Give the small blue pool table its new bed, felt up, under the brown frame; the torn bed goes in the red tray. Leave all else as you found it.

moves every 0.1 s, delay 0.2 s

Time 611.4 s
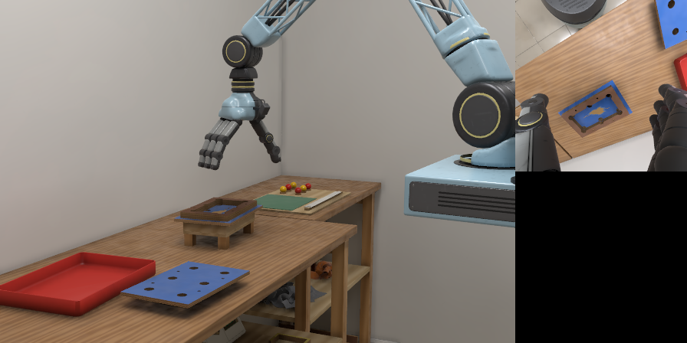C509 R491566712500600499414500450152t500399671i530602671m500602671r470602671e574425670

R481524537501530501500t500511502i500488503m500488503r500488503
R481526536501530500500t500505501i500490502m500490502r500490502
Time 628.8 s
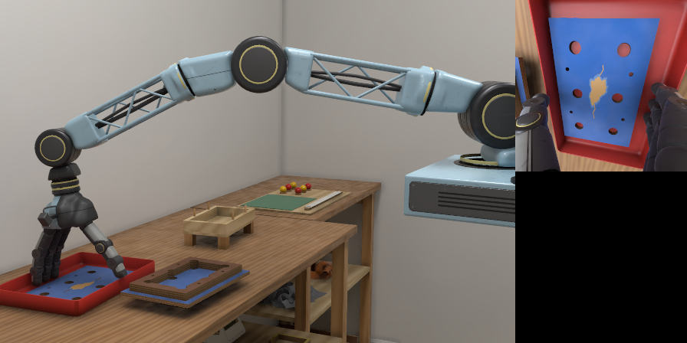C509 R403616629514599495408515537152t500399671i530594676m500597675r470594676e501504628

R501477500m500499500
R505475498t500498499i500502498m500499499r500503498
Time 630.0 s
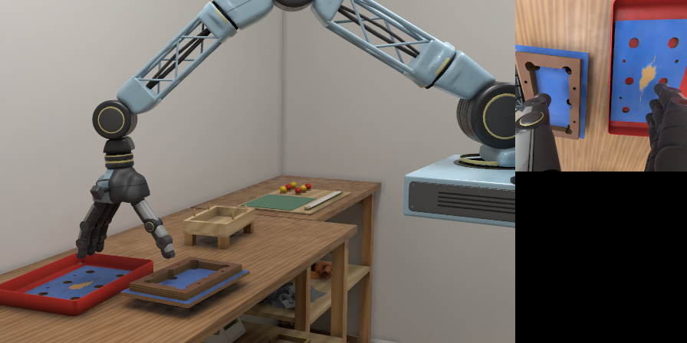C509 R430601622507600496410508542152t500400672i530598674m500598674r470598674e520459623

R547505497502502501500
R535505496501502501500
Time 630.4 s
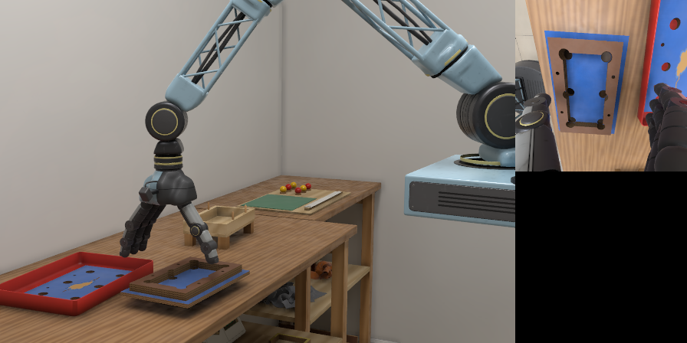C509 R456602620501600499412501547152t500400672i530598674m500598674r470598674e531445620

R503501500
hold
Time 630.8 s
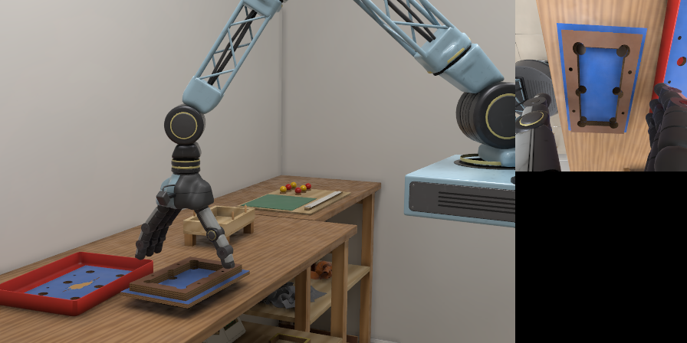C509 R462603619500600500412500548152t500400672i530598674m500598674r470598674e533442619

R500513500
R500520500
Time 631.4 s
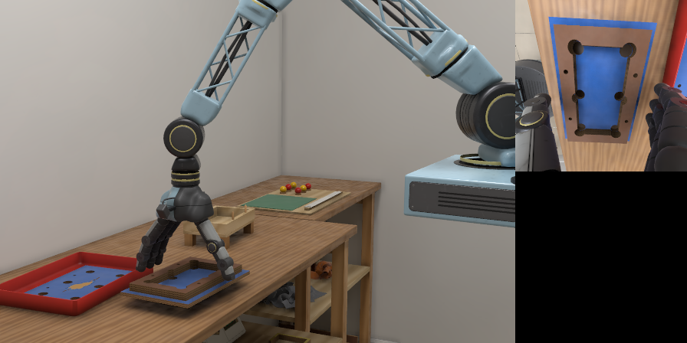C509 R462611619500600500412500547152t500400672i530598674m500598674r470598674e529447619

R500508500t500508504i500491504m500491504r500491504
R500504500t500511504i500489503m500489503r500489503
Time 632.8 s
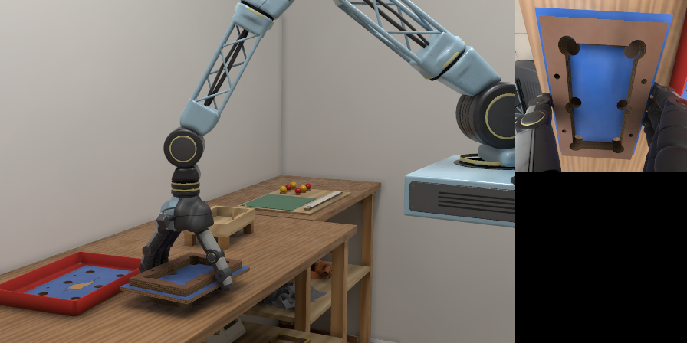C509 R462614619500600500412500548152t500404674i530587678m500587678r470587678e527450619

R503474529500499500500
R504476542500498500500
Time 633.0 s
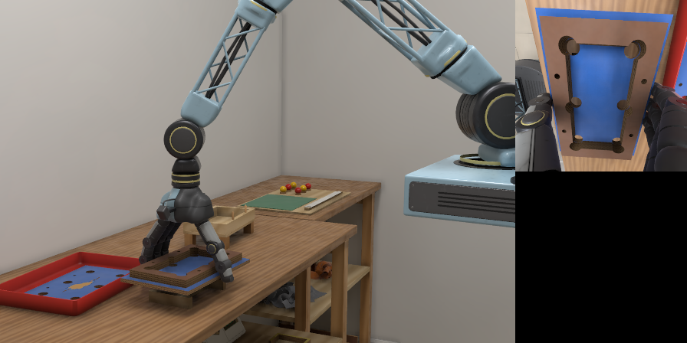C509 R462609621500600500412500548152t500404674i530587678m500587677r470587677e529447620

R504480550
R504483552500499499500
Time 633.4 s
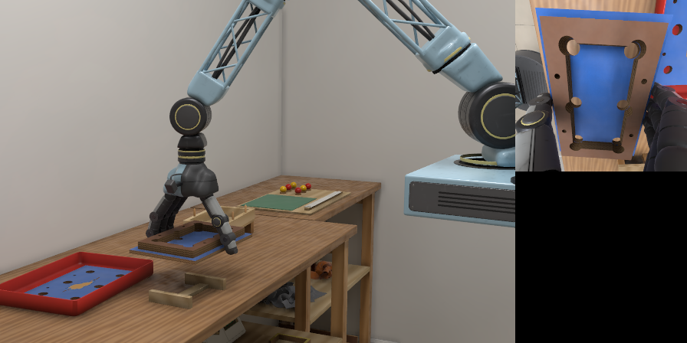C509 R464599639500600500411500546152t500404674i530587678m500587677r470587677e535440629

R505491555
R505492555500499500500
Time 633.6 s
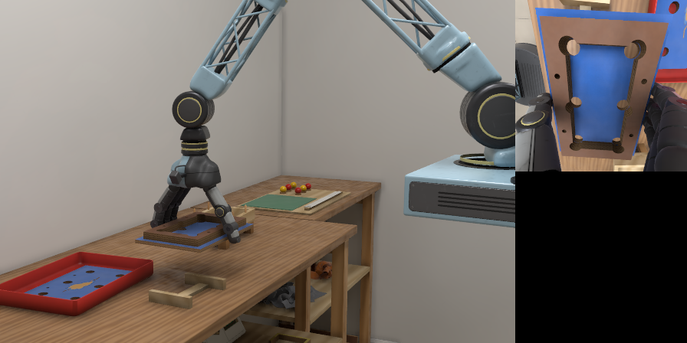C509 R466596651501600500410500544152t500404674i530587678m500587677r470587677e538439636

R505494555500498500500
R505495555500498500500
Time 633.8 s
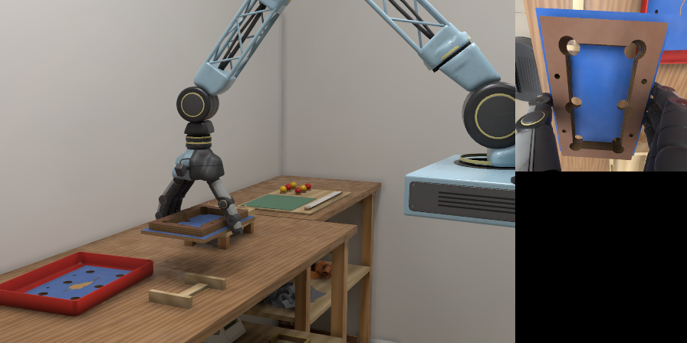C509 R467595663500600500410500544152t500404674i530587678m500587677r470587677e540438642

R505496555
R504497555501499500500
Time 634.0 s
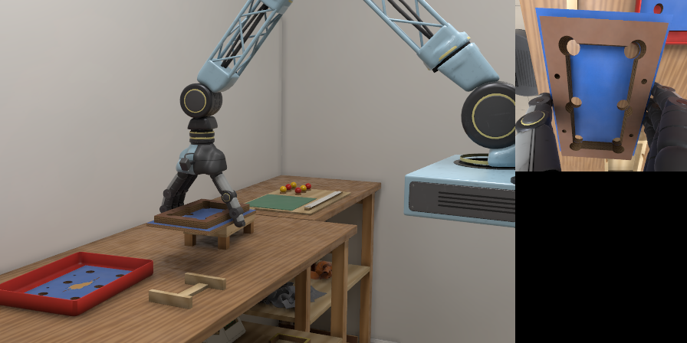C509 R468593675500600500409500542152t500404674i530587678m500587677r470587677e541439649

R505498555501498500500
R505499555
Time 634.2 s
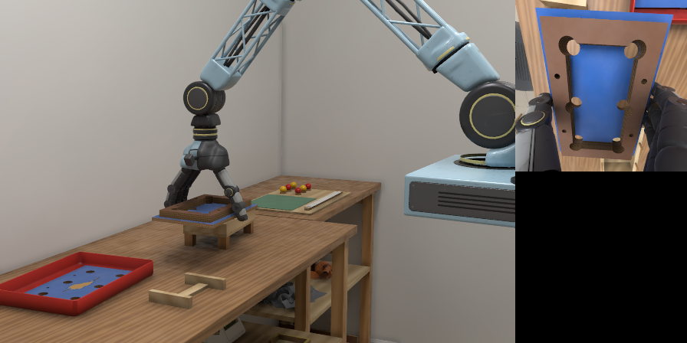C509 R469593687500600500409501541152t500404674i530587678m500587677r470587677e543440656

R505501555500499500500
R505502555500498500500
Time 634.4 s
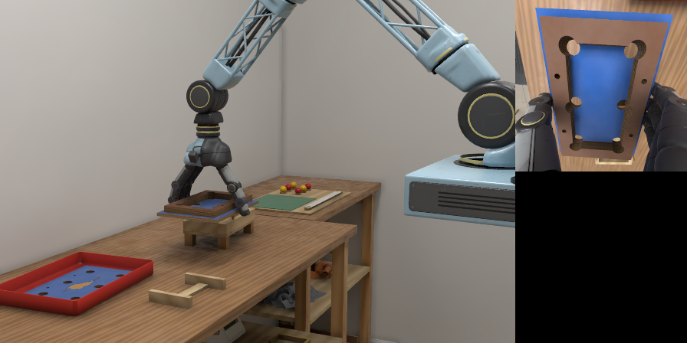C509 R470592699501600500408501540152t500404674i530587678m500587677r470587677e544441662

R505503555
R504504554501499500500
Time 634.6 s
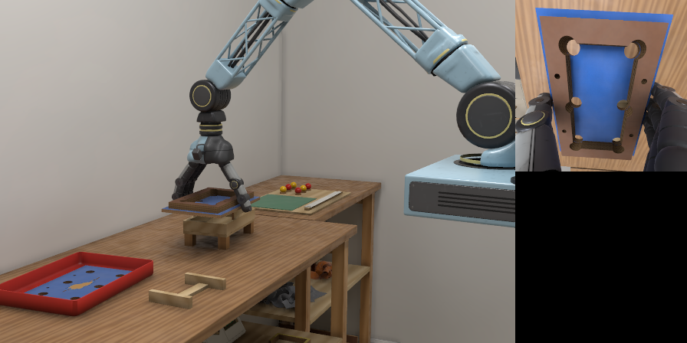C509 R472593711501600500408501539152t500404674i530587678m500587677r470587677e545444668

R504507549501498500500
R504508542
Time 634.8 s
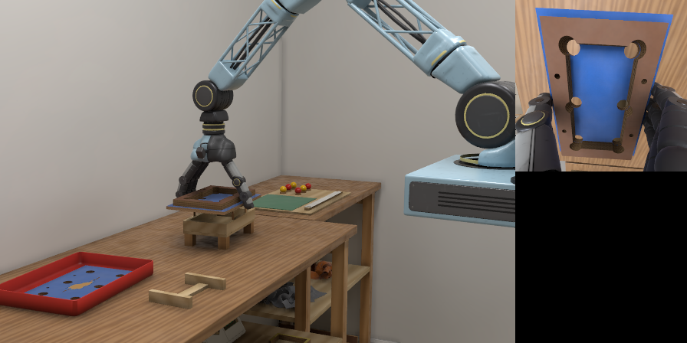C509 R473593723501600500407501538152t500404674i530587678m500587677r470587677e545447675

R503507531
R502505520
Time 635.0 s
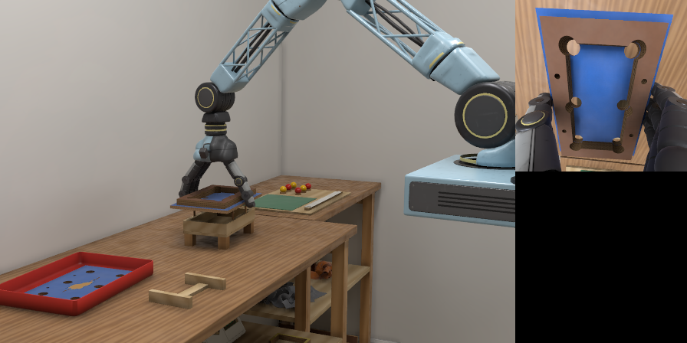C509 R474595734501600500407501536152t500404674i530587678m500587677r470587677e545451681

R501502509
R500500502
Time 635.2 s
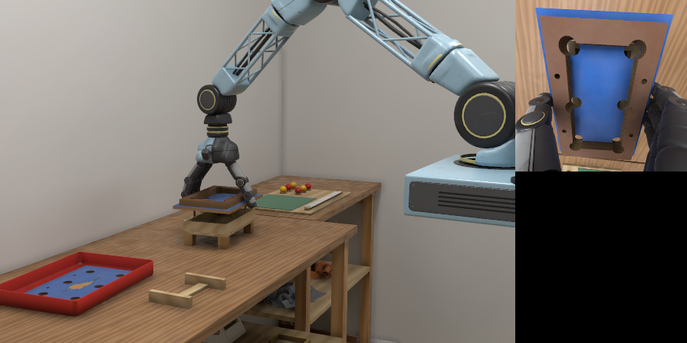C509 R475597740501600500407501536152t500404674i530587678m500587677r470587677e546455685

R500500500500499501500
hold
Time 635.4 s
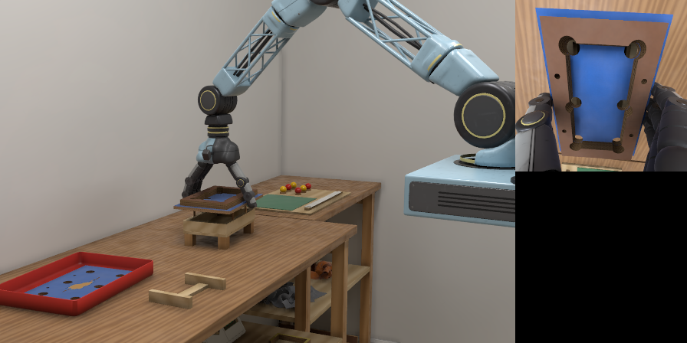C509 R475597741501600500407501536152t500404674i530587678m500587677r470587677e546456686

R501500500500500500500
hold
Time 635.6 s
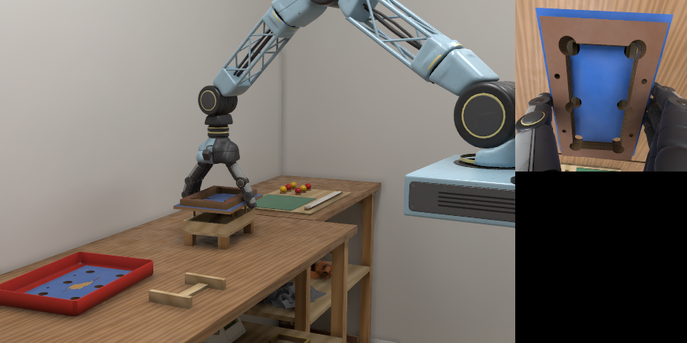C509 R475597741500600500406500535152t500404674i530587678m500587677r470587677e546456687

R499501499499500499500
R499502500499500498500
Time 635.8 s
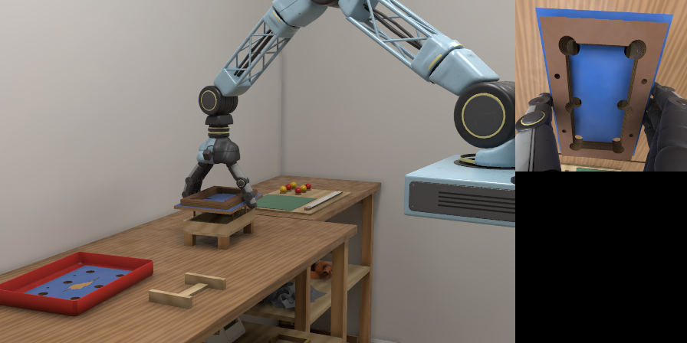C509 R475597741500600500407500536152t500404674i530587678m500587677r470587677e546456687

R500504500
R500504500i500496501
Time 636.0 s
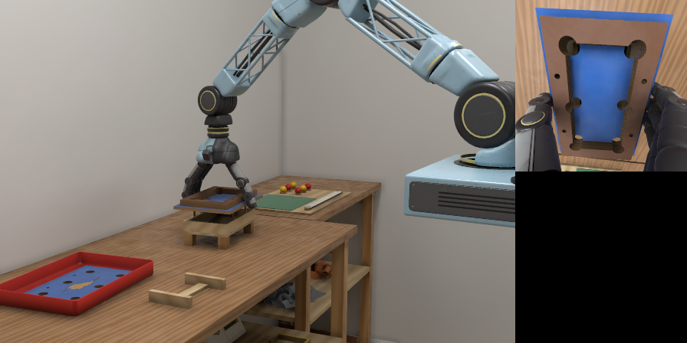C509 R475597741501600499407502536152t500404674i530587678m500587677r470587677e546456687

R500504500
R500504501
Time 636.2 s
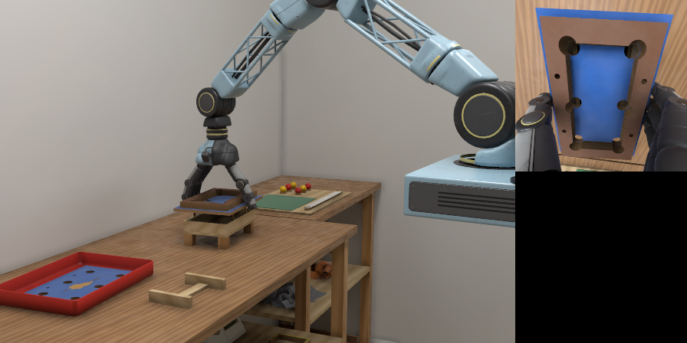C509 R475599741502600499407503536152t500404674i530587678m500587677r470587677e545457687

R500504500
R500504500
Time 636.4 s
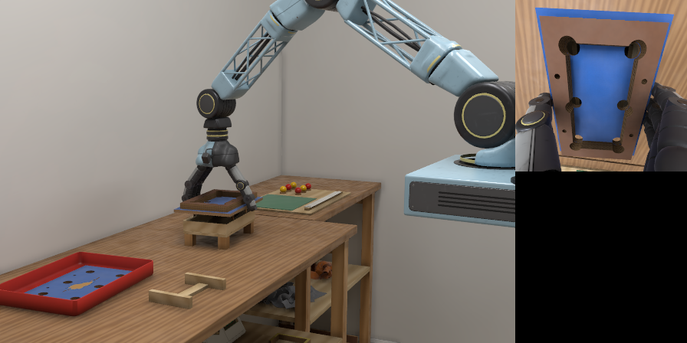C509 R475600741502600499407502536152t500404674i530587677m500587677r470587677e544458687

R500505500
R500505500
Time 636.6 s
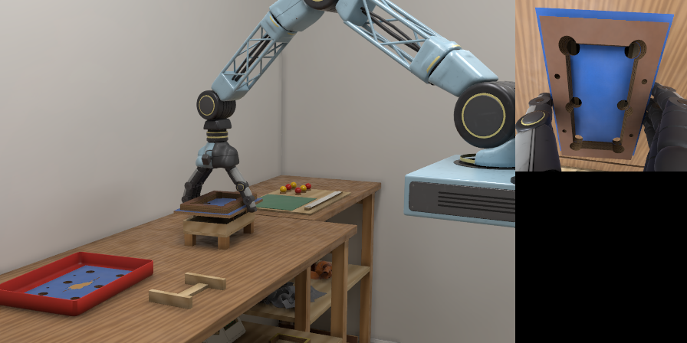C509 R475600741502600499407502536152t500404674i530588677m500587677r470587677e544458687

R500505500
R500505499
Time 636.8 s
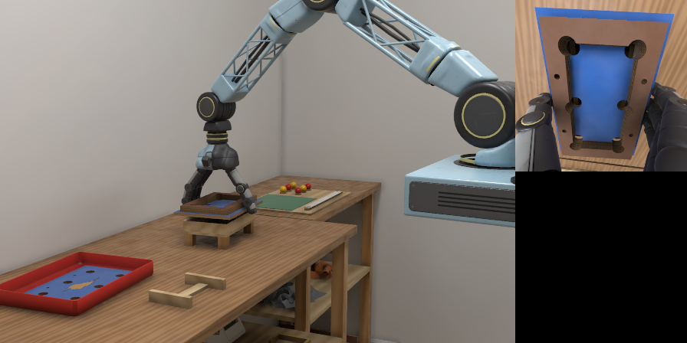C509 R475602741502600499407502536152t500404674i530588677m500587677r470587677e544459688

R500505499
R500505500499500499500t500507503i500497501
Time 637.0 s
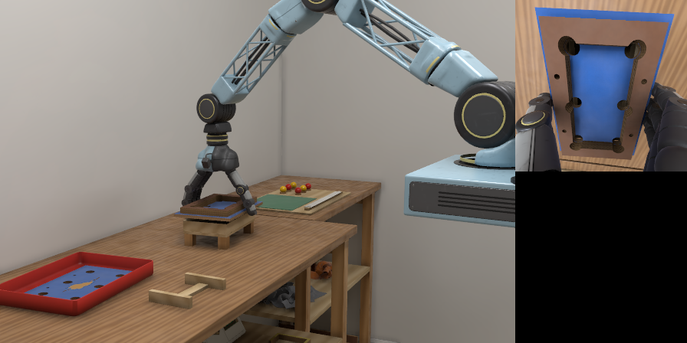C509 R475603741502600499407502536152t500404674i530588677m500587677r470587677e544460688

R500504500t500502501i500499500m500499500r500498500
R500504500500500500500t500499500i500501500m500501500r500501500
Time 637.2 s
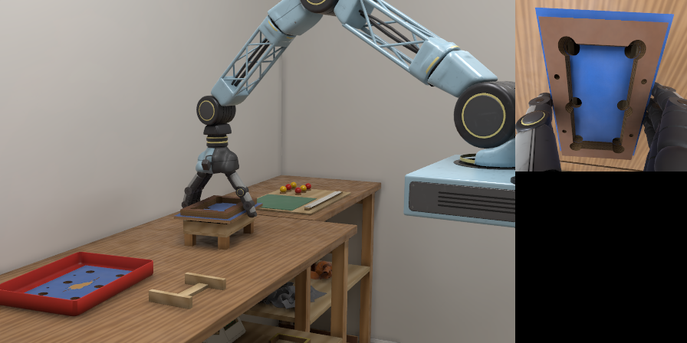C509 R475604741503600499407503536152t500404674i530588677m500587677r470587677e543460688

hold
Rt500500499i500501500m500501500r500501500
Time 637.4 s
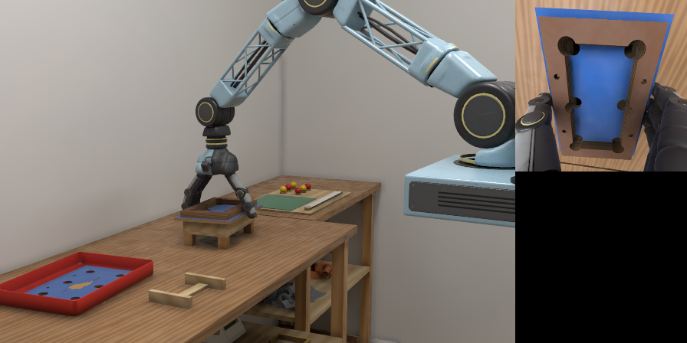C509 R474605741503600498407504535152t500403674i530588677m500588677r470588677e543462689

Rt500500499i500501500m500501500r500501500
Rt500497498i500503500m500503500r500503500
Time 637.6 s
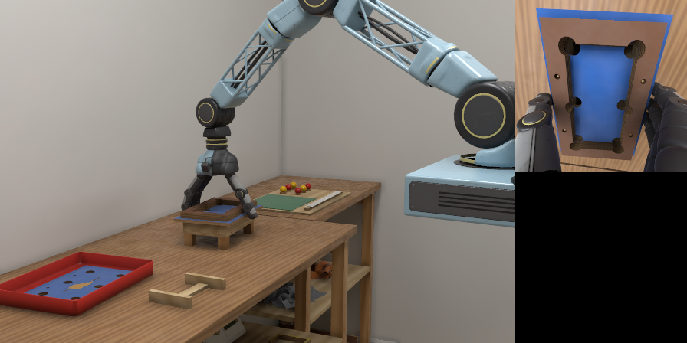C509 R474605741503600499407503535152t500402674i530589677m500589677r470589677e543462689

R500500500t500494496i500508498m500508498r500508498
Ri500508497m500508497r500508497
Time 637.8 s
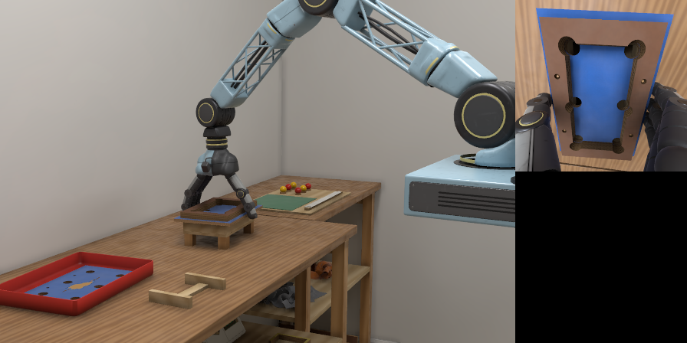C509 R475605741503600499407503535152t500402673i530590677m500590677r470589677e543462689

R500499500t500498499
R500495500t500501501i500502499
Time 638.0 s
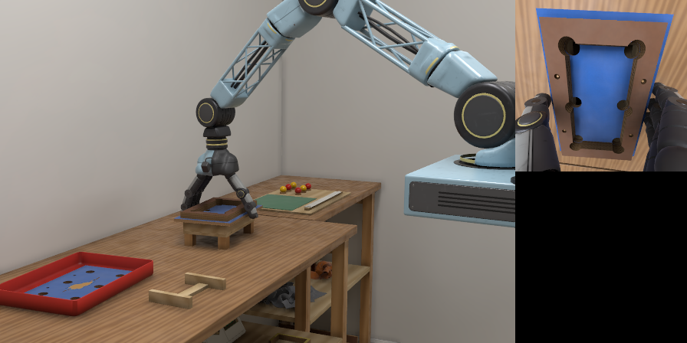C509 R474605741503600499407503535152t500399671i530594676m500594676r470594676e543462689

R500491500
R500485500t500502501
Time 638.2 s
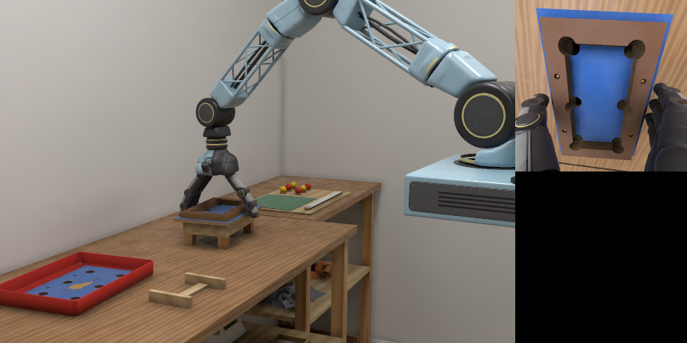C509 R474605741503600499407503535152t500398670i530598674m500598674r470597674e543462689

R500478500m500499500
R500471500500500501500
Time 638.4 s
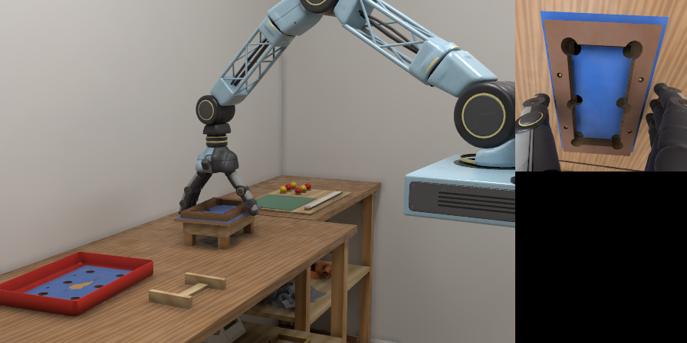C509 R474603741503600499407503535152t500399671i530598674m500598674r470598674e543461688

R501465500r500499500
R501463500501500501500
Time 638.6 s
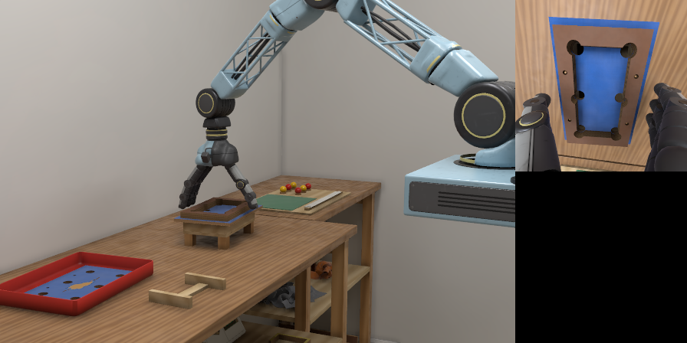C509 R474597741503600499407503535152t500400671i530598674m500597674r470598674e544458687

R500466500501500501500
R500474500
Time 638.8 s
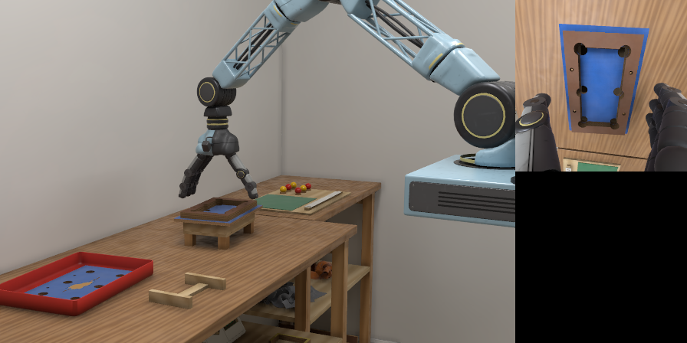C509 R475589741502600499407502535152t500400671i530598674m500597674r470597674e547454686

R500482501500500501500
R500490501
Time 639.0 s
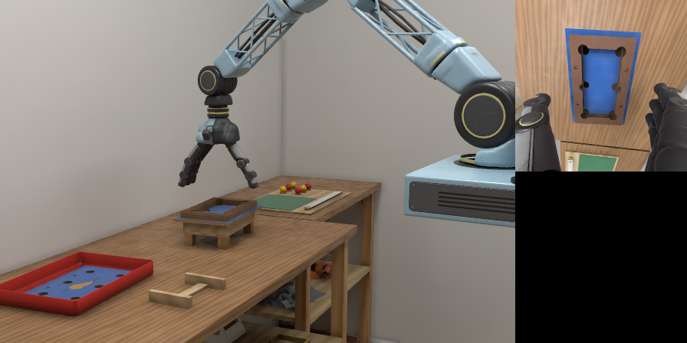C509 R475582741501600500406501535152t500400671i530598674m500597674r470597674e550449683

hold
hold
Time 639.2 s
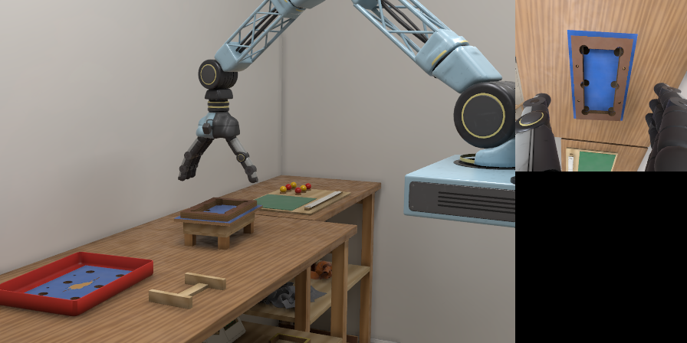C509 R474579741500600500406500535152t500400671i530598674m500597674r470597674e551447682

R500501500
hold
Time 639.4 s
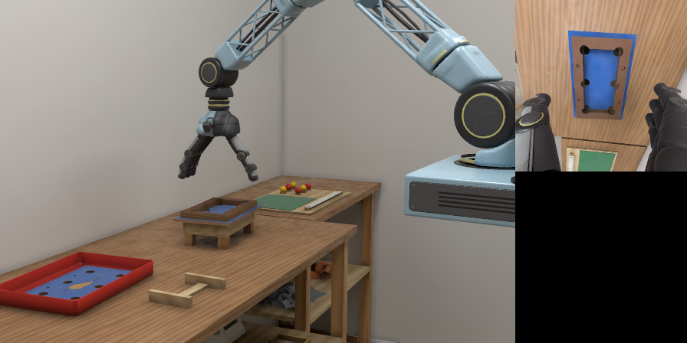C509 R475579741500600500406500535152t500400671i530598674m500597674r470597674e552447682

hold
hold
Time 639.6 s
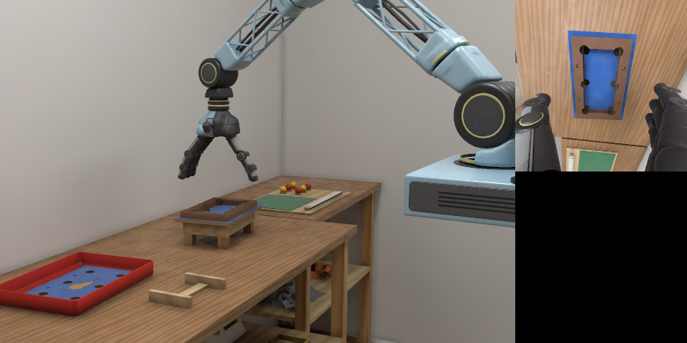C509 R475579741500600500406500535152t500400671i530598674m500597674r470597674e552447682

hold
hold
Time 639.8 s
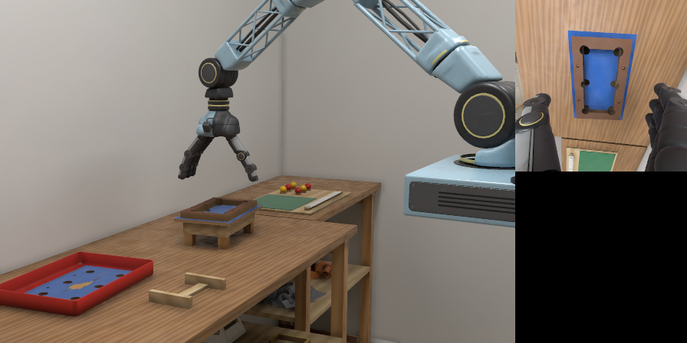C509 R475579741500600500406500535152t500400671i530598674m500597674r470597674e552447682

hold
hold
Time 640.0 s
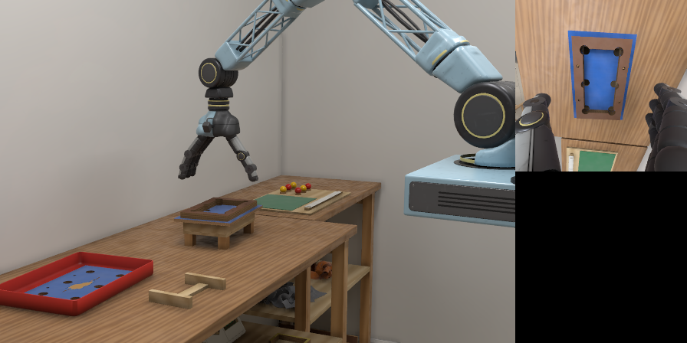C509 R475579741500600500406500535152t500400671i530598674m500597674r470597674e552447682

hold
hold
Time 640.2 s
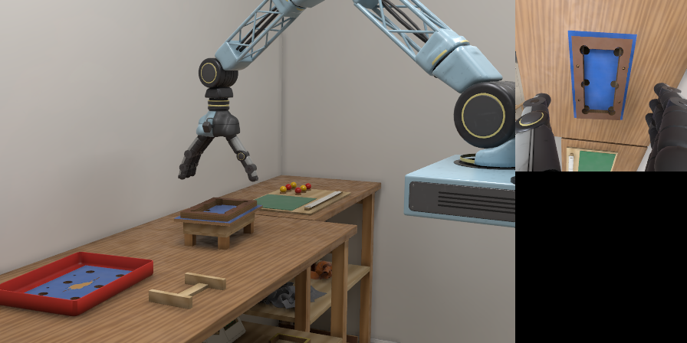C509 R475579741500600500406500535152t500400671i530598674m500597674r470597674e552447682

done
